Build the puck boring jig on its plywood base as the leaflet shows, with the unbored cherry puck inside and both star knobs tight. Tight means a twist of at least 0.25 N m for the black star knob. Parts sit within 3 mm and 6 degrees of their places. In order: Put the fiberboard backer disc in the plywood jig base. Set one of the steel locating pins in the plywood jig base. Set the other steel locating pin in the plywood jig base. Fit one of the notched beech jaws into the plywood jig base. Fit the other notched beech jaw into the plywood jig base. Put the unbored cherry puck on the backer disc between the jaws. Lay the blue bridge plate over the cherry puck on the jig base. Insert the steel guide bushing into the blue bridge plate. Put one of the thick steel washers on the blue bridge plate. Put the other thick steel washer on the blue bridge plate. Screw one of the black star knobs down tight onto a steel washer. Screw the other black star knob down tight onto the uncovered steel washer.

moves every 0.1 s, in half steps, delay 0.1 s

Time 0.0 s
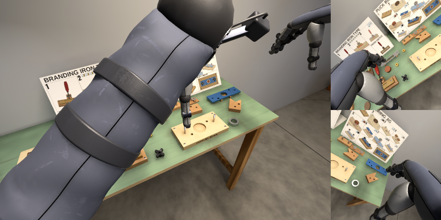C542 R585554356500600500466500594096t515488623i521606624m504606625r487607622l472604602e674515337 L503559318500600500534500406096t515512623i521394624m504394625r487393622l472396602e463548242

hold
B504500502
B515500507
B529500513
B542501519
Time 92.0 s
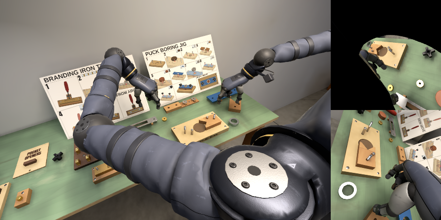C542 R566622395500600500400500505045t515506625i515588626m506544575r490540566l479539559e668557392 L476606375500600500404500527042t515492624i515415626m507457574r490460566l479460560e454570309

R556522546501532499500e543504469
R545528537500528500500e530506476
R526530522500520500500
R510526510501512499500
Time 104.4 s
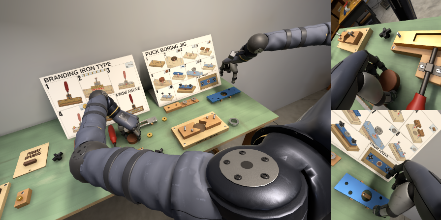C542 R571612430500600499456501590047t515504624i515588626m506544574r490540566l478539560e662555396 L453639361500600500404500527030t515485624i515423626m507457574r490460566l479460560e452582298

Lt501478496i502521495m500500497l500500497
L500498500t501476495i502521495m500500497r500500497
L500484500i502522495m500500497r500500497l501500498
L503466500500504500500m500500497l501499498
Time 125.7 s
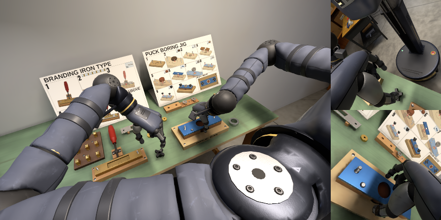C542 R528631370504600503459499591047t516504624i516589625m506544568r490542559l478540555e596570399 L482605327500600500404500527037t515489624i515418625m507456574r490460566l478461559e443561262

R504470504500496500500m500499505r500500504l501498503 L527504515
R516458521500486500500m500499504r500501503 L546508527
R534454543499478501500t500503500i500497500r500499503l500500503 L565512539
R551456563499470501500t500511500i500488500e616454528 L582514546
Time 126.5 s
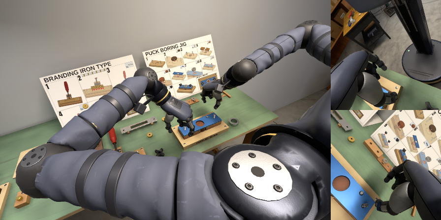C542 R543617389502600503432499574026t515518624i515574626m506543574r490540566l478539560e627558405 L508610343500600499404500527037t515489624i515418625m507456574r490460566l478461559e444564284

R563478583496464502500t500502500 L588518552e532508589
R563478583496466502500 L591516552e539506591
R563478583499466501500t501509499i501490498m500500498r500500498l500501499 L590516553e544508587
R561480581499464501500t500501500i500498500m500500501r500499500l501500500 L590516550e550514582
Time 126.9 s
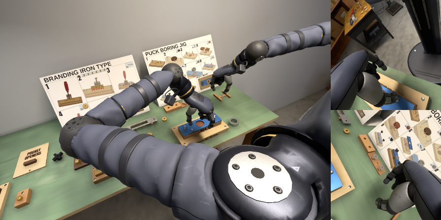C542 R557612406501600501416500554022t515520624i516571626m506543574r490540566l479539560e655554399 L528614354500600499404500527037t515489624i515418625m507456574r490460566l478461559e451567304

R561480581499464501500t499501500i499502500m500500501r500500501 L588518552e555514579
R558482576500468500500m500500501r500500501 L588518552e561512576
R551482566500470500500 L588518552e566510573
R539486549500476500500 L590522550e569508567
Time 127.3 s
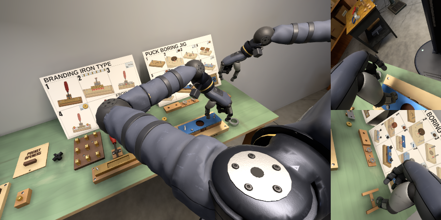C542 R569608423500600500405500532020t515523624i515571625m506543574r490540566l479539560e668553392 L547618365500600499404500527037t515489624i515418625m507456574r490460566l478461559e464569322

R527492533500484500500 L587526551
R513496515 L577532544
L564538537
L539538523
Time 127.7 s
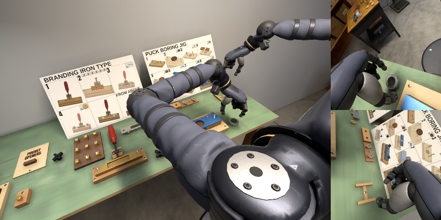C542 R575606429499600500402499522020t515523624i515571625m506543574r490540566l479539560e670554391 L565624375500600499404500527037t515489624i515418625m507456574r490460566l478461559e480572336

L517532511
L503520503
hold
hold
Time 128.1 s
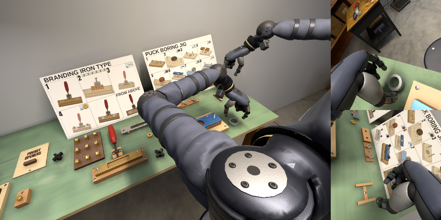C542 R574606429500600500402500522020t515523624i515572625m506543574r490540566l479539560e670554391 L569630378500600499404500527037t515489624i515418625m507456574r490460566l478461559e486577339

hold
L501510499
L501522499
L501528499e504510498
L501528499t500495500i500504500e501504499
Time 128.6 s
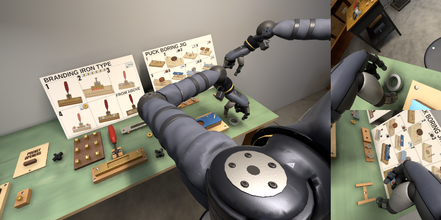C542 R574606429500600500402500522020t515523624i515572625m506543574r490540566l479539560e670554391 L569632378500600500404500527037t515489624i515418625m507456574r490460566l478461559e486578338

R500500500 L500524500i500505500e501506499
L500520500501498501500t500495500e503514497
Lt500496500i500505500e500508497
L500504500500500500500t500496500i500505500
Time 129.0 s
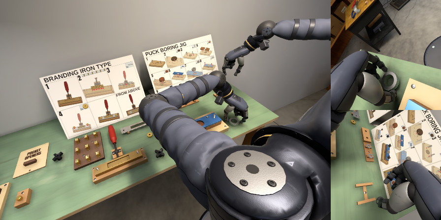C542 R574606429500600500402500522020t515523624i515572625m506543574r490540566l479539560e670554391 L569638378500600500404500527030t515484624i515422626m507456574r490460566l478461559e487580338

Li500505500
Lt500496500i500505500
Li500505499
Lt501485497i502515496m500500498r500500498l501499498
Lt502475494i503525493m500500497r500500497
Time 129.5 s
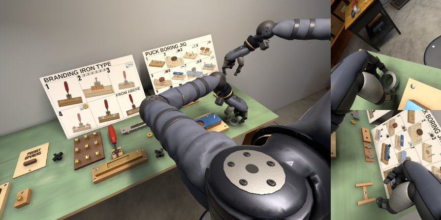C542 R574606429500600500402500522020t515523624i515572625m506543574r490540566l479539560e670554391 L569638378500600500404500527025t515481624i515427626m507456574r490460566l478461559e487580338

Lt502471492i503527492m500500497l501499497
L499496499t502471492i503527492m500500497r500500497
L499484499500498500500i504527491m500500497r500500497l500500498
L496468499500494500500m500500497r500500497l500500498
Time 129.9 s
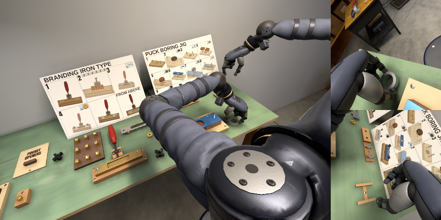C542 R574606429500600500402500522020t515523624i515572625m506543574r490540566l479539560e670554391 L569638378500600500404500527022t515480624i514429625m507456570r490460563l479460556e487580338

L484450496500488500500m500500497r500500497l500500498
L466436493500482500500
L443434488500476500500m500500497r500499497l500499498e435456467
L424440484500474500500e426458453
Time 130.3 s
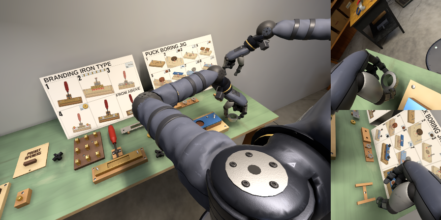C542 R574606429499600500402499522020t515523624i515572625m506543574r490540566l479539560e670554391 L566628377499600500402499519022t515480624i516429625m507456567r490460560l479460554e481575336

L413450482500472500500m500500497r500499498l500499498e421464441
L407460479500472500500e424472432
L404470480499472499500t504471492m500499498r500499499l500499498e431478428
L406482481499474499500
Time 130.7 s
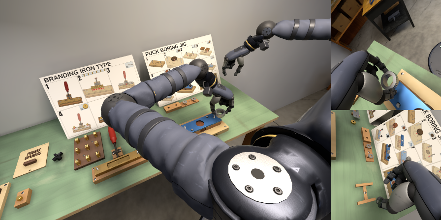C542 R574606429500600500402500522020t515523624i515572625m506543574r490540566l479539560e670554391 L548617373500600500400500498022t514480624i516429625m507456564r490459557l478459552e464567324

R500500500 L420508483500476500500
L439530487499478501500r499499499
L466540493499484501500
L487534499500490500500
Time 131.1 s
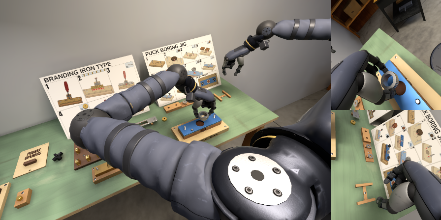C542 R574606429500600500402499522020t515523624i515572625m506543574r490540566l479539560e670554391 L530618370500600500402500479023t515480624i516429625m507455563r490458557l478458551e454567309

L497518500
hold
hold
L501500499
L501500499509500503500
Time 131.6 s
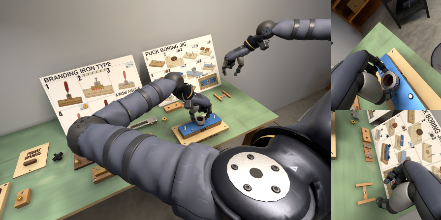C542 R574606429500600500402500522020t515523624i515572625m506543574r490540566l479539560e670554391 L528623369500600500403500475023t515480624i516429625m507455563r490458556l478458551e453569307

L503500497516502504500
L503500494520502505500
L503502494520500505500
L501504496521500506500t504471491r500499500
